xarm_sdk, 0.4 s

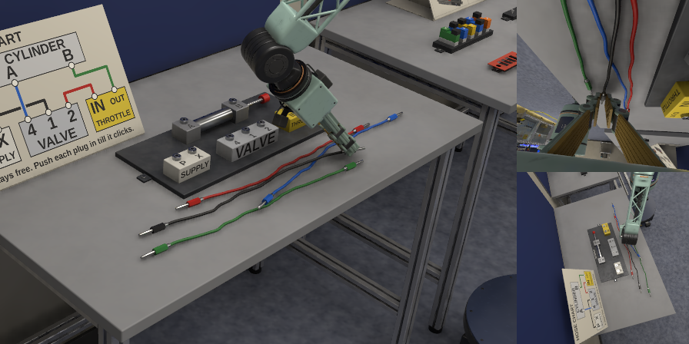R 584 -397 41, -65 20 -73, -30 -95 0, 12. Camera 1991 543 977, -65 -55 -52, -68 73 8
arm.set_servo_cartesian([583.6, -396.9, 41.4, 179.9, 42.8, -17.6])
arm.set_gripper_position(59)

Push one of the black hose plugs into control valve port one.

arm.set_servo_cartesian([596.2, -406.0, 90.3, 155.8, 31.8, -33.5])
arm.set_gripper_position(1)
